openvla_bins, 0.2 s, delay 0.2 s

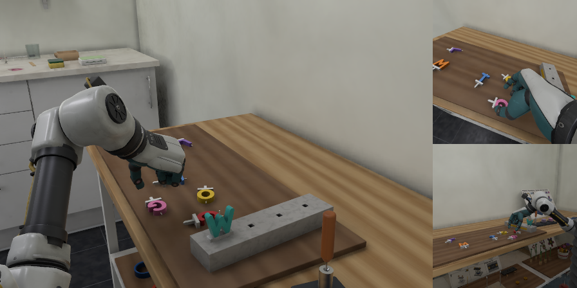R -110 65 754, -16 69 70, 90 -18 38, 30, tips 15 15 124, 15 78 125, 7 43 74, -10 41 65, -21 39 59. Base. Camera 399, -3 -94 -35

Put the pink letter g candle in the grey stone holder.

128 130 129 128 128 128 81 128 128 128 128 128 128 128 128 128 128 128 128 128 128 128 128 128 128
